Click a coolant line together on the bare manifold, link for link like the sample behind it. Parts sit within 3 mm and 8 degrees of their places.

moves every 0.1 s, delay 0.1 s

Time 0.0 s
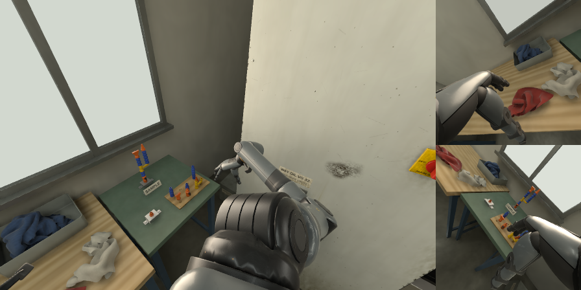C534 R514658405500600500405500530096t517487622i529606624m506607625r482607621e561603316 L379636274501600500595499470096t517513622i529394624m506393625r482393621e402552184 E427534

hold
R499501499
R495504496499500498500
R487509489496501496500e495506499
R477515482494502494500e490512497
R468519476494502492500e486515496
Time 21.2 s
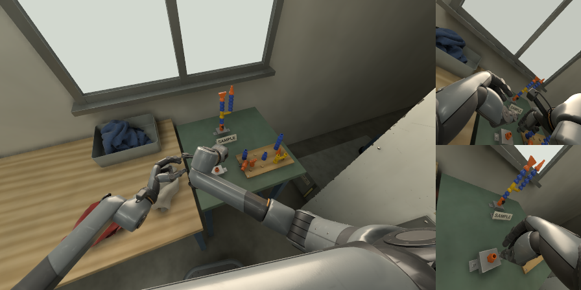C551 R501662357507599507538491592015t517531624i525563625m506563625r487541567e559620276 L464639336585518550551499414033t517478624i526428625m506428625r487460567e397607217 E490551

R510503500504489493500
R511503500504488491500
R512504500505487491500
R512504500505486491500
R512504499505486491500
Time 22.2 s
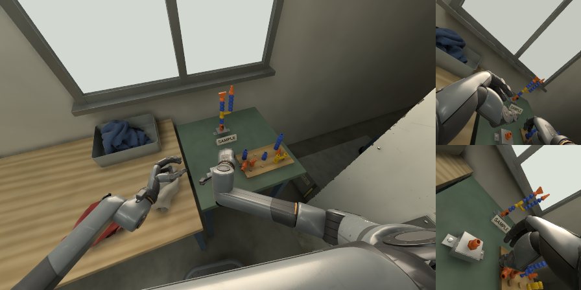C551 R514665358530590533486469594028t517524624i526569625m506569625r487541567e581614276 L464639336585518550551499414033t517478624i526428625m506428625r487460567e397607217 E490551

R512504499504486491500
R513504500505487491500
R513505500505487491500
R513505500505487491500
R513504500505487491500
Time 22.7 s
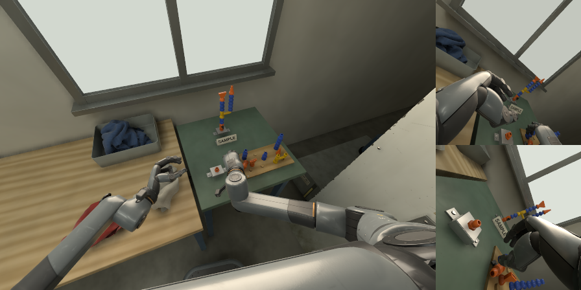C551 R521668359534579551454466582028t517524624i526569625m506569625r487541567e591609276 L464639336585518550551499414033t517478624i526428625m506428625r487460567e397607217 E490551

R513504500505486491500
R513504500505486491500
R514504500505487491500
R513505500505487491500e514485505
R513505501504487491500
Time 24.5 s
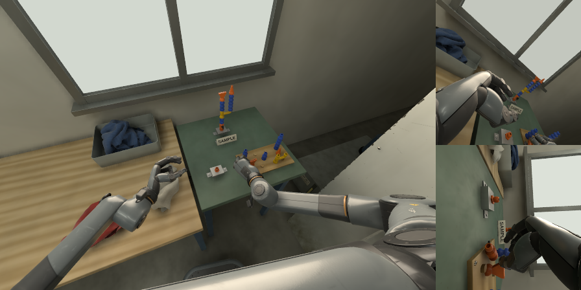C551 R532670360528562573420473554021t516522624i526569625m506549616r487541567e604597278 L464639336585518550551499414033t517478624i526428625m506428625r487460567e397607217 E490551

Rm500484485
Rm500490488
Rm500495490
Rm500499492
Rm500500493
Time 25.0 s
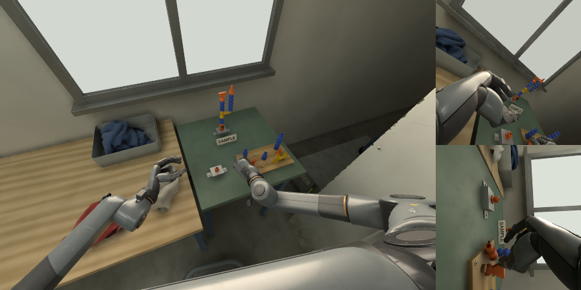C551 R532670360528562573420473554012t516521624i526569625m506530598r487541567e604597278 L464639336585518550551499414033t517478624i526428625m506428625r487460567e397607217 E490551

Rm500501493
Rm500501493
R500501500m500500498
R500506500501499502500m500500498
R499512500501499504500m500500498
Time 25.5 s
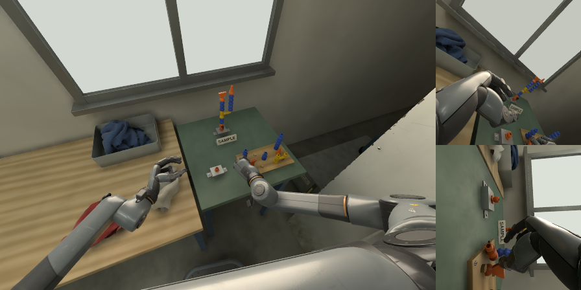C551 R532671360528562573420473554012t516521624i526569625m506531589r487541567e603597278 L464639336585518550551499414033t517478624i526428625m506428625r487460567e397607217 E490551

R500515500
R500515500500500501500m500500498
R500514500m500501498
R499512500m500501498
R499507500m500501498
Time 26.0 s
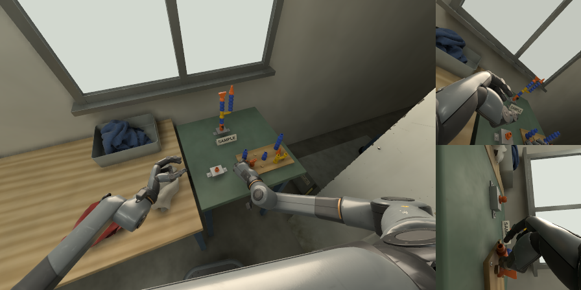C551 R532679360526562574421470553013t516521624i526569625m506532585r487541567e600601278 L464639336585518550551499414033t517478624i526428625m506428625r487460567e397607217 E490551

R500503500m500501498
Rt502501500m500501498
Rt502501499m500501498
Rm500501498
Rt502500499m500501498
Rm500501497
hold
Rt502500501m500501497
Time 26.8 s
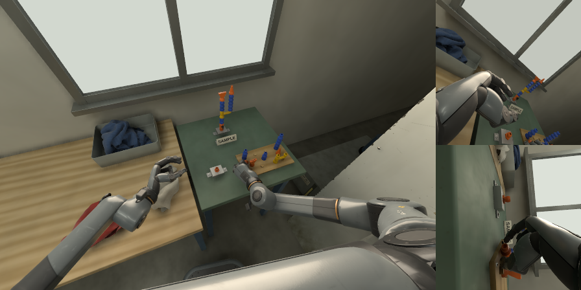C551 R532680360526562574421470553013t515522623i526569625m506534578r487541567e600601278 L464639336585518550551499414033t517478624i526428625m506428625r487460567e397607217 E490551

R500501500499499501500t502500502
R500502501t502502502
Rm500500499
Rt503501501
Rt503499500
Rt503498499
Rt503502499i500496500
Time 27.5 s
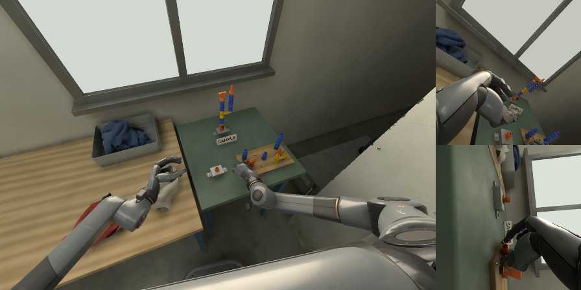C551 R532680360525563574420470553012t514523623i526569625m506535577r487541567e600601279 L464639336585518550551499414033t517478624i526428625m506428625r487460567e397607217 E490551

Rt503501500i499492498
Rt504507501
Ri499492498
Ri499492498
Rt503504500i499492497
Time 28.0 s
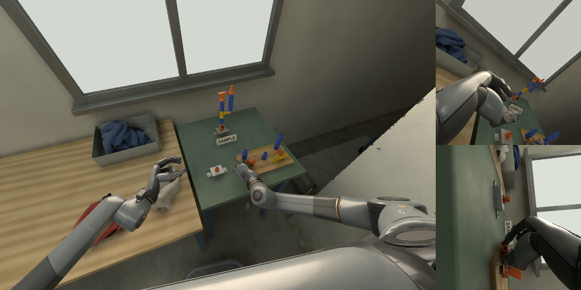C551 R532680360525563574420470553001t515528624i525558622m506535577r487541567e600601279 L464639336585518550551499414033t517478624i526428625m506428625r487460567e397607217 E490551

Rt503503500i499493497
Ri499493497
Ri499493497
Ri499493497
Ri499493497
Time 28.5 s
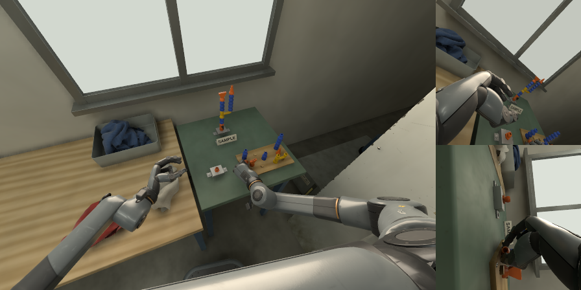C551 R532680360525563574420470553000t515528624i524554621m506535577r487541567e600601279 L464639336585518550551499414033t517478624i526428625m506428625r487460567e397607217 E490551

hold
hold
hold
hold
hold
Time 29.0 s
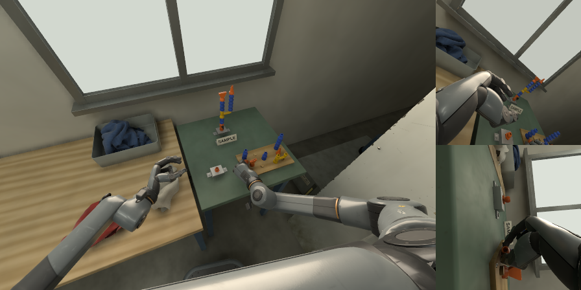C551 R531680360525563574420470552001t514527625i524554621m506535577r487541567e600601279 L464639336585518550551499414033t517478624i526428625m506428625r487460567e397607217 E490551

R501493499
R501485499499500500500
R500478500497500501500t502506499
R499477499494501503500t501507499e513485501
R499484498489501504500
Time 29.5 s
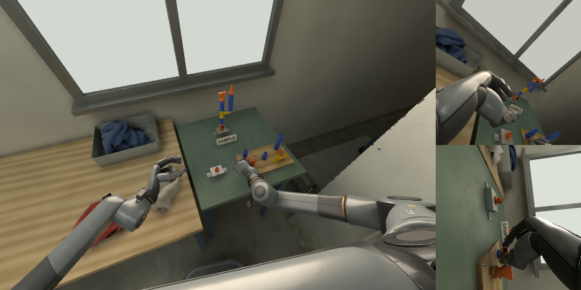C551 R531672360524567570421471554001t516526625i524553620m506535577r487541567e604596278 L464639336585518550551499414033t517478624i526428625m506428625r487460567e397607217 E490551

R498493497485501505500
R498497497484501506500t500507499
R498499497484501507500
R498499497484501507500
R498499497484501506500
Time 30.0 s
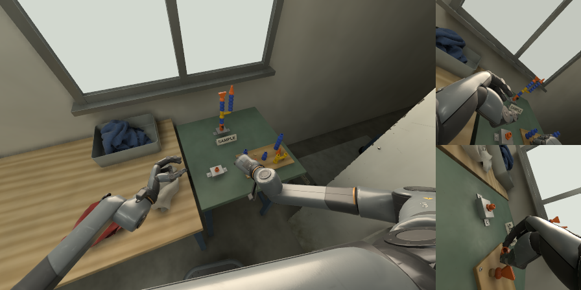C551 R530671357515588544426480564000t515527625i524553620m506535577r487541567e608589281 L464639336585518550551499414033t517478624i526428625m506428625r487460567e397607217 E490551

R499500496483501506500
R499500497483501506500
R498500498484501507500e500478518
R498500497484501507500
R499500497483501506500
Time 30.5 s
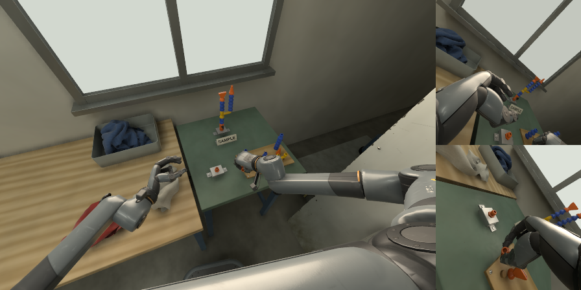C551 R528671355505598518428491569000t515527625i524553620m506535577r487541567e608579289 L464639336585518550551499414033t517478624i526428625m506428625r487460567e397607217 E490551

R499500497483501506500
R499500498483501506500
R498501497483501506500
R498501497483501506500
R498502496483501506500
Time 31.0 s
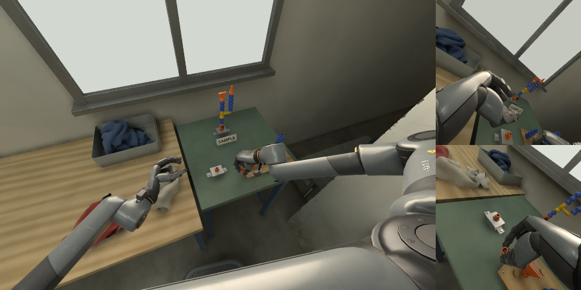C551 R527672352493599486429505570000t515527625i524553620m506535577r487541567e603566301 L464639336585518550551499414033t517478624i526428625m506428625r487460567e397607217 E490551

R498502496483501506500
R499501497483502506500
R501500500484502506500
R502500501484502505500e454484524
R500501499484501505500e473502511
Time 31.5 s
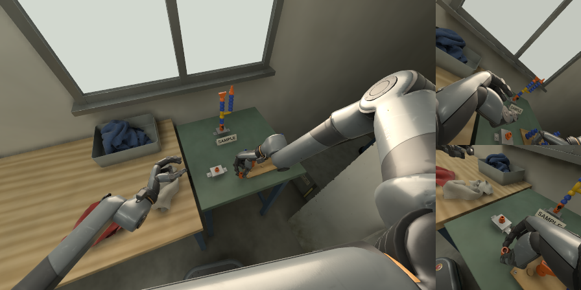C551 R526672349479587455430519569000t515527625i524553620m506535577r487541567e581549318 L464639336585518550551499414033t517478624i526428625m506428625r487460567e398607217 E490551

R500502496485501505500e488514505
R501502496488501504500e495512501
R500502497492501503500e496510501
R499501498496500502500
hold
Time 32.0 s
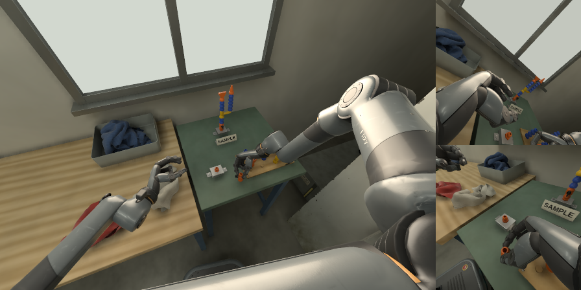C551 R525672348474577442429525565000t515527625i524553620m506535577r487541567e576554320 L464639336585518550551499414033t517478624i526428625m506428625r487460567e397607217 E490551

hold
hold
hold
R500503501498500502500
R500506502497500504500e501516498
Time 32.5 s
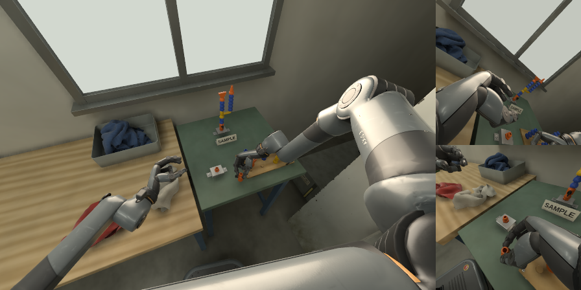C551 R525673348473576440428525565000t515527625i524553620m506535577r487541567e576556320 L464639336585518550551499414033t517478624i526428625m506428625r487460567e397607217 E490551

R500508501498500504500e504517496
R501508500e503512497
Re501506499
hold
hold
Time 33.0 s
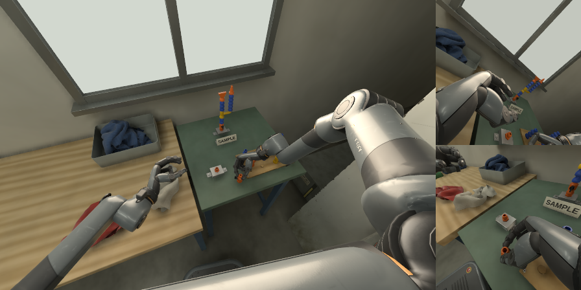C551 R525675348471574440428524565000t515527625i524553620m506535577r487541567e577561319 L464639336585518550551499414033t517478624i526428625m506428625r487460567e397607217 E490551

R500500500
hold
hold
hold
R500501500499500500500
R500502500498500500500e500506499
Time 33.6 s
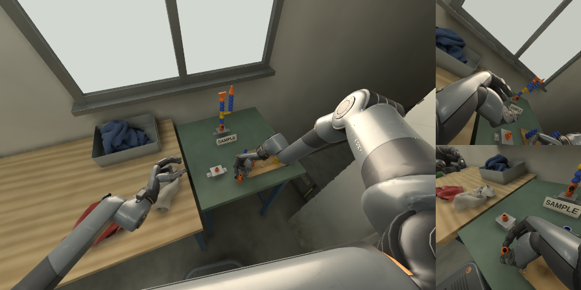C551 R525675348471574439428524565000t515527625i524553620m506535577r487541567e577561319 L464639336585518550551499414033t517478624i526428625m506428625r487460567e397607217 E490551

hold
hold
hold
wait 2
Rt499492499i500504500
Rt499493499
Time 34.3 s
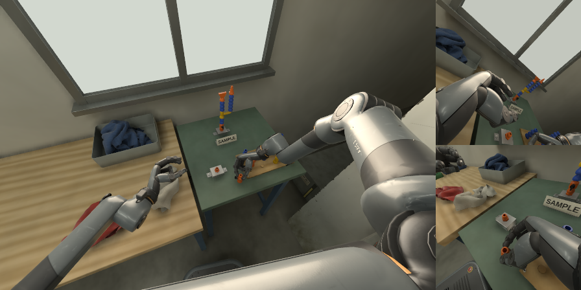C551 R525676348471573438428525564001t515526625i524553620m506535577r487541567e577563319 L464640336585518550551499414033t517478624i526428625m506428625r487460567e397607217 E490551

hold
R500501500t498491499i500504500
Rt498491499
Rt499494499i500504500
Ri500505501
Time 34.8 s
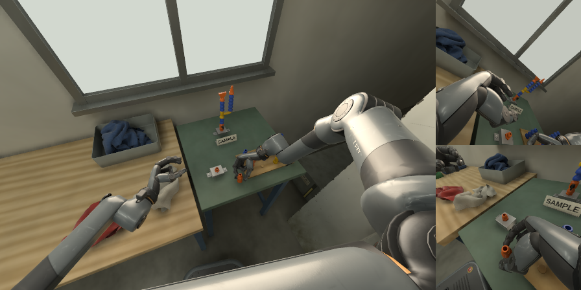C551 R525676348471573438428525564016t513513623i525557619m506535577r487541567e577563319 L464639336585518550551499414033t517478624i526428625m506428625r487460567e397607217 E490551

Ri501507502
Ri501507502
Ri501507502
Ri501508502
Ri501508502
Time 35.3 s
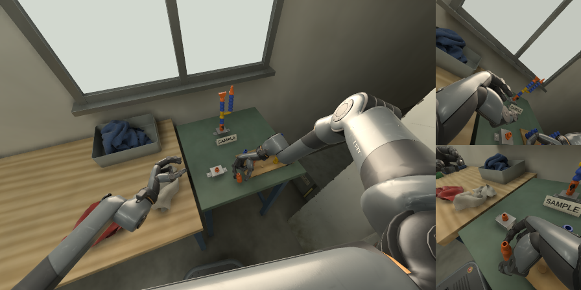C551 R525676348471573439428525564020t513513623i525564621m506535577r487541567e577563319 L464640336585518550551499414033t517478624i526428625m506428625r487460567e397607217 E490551

Ri501508502
Ri501508501
R500500500i501507501
hold
Rt501504501i500498501
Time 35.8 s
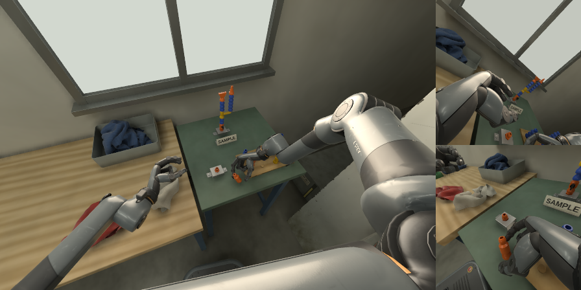C551 R525676348471573438428525564026t513512623i526576623m506535577r487541567e577563318 L464640336585518550551499414033t517478624i526428625m506428625r487460567e397607217 E490551

R500496501t501506501
R501490503t501507500e506495499
R503483506t501506500i500496501e511490497
R504478506i500496501e513488497
R503476506e512486497
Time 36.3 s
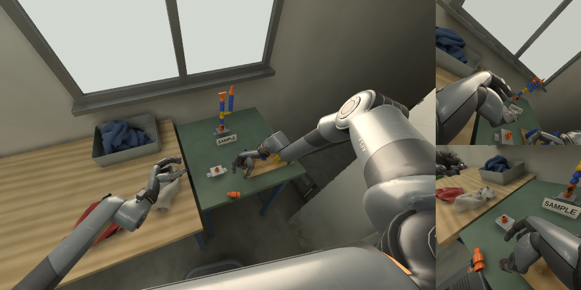C551 R526671350471573439428525564017t514520624i526572624m506535577r487541567e581559318 L464639336585518550551499414033t517478624i526428625m506428625r487460567e397607217 E490551

R502478504t500502500e512488496
R501483503e509492497
R500492501
R500498500
hold
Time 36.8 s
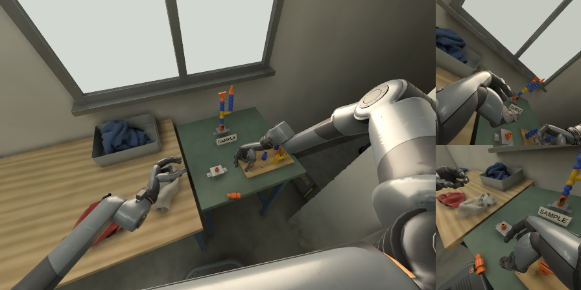C551 R527662351471573438428525564013t514522624i526569625m506535577r487541567e585555316 L464639336585518550551499414033t517478624i526428625m506428625r487460567e397607217 E490551

hold
hold
R499501498501501498500
R498501496503503495500
R496501494506505491500
R495501492508506488500
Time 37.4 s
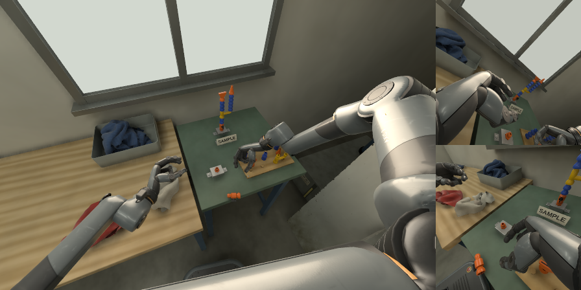C551 R526663350474578443432527569013t514522624i526569625m506535577r487541567e586551316 L464639336585518550551499414033t517478624i526428625m506428625r487460567e397607217 E490551

R494501490509506487500
R494502489509507486500
R494502489509507486500
R494502490510507486500
R493503491510507486500
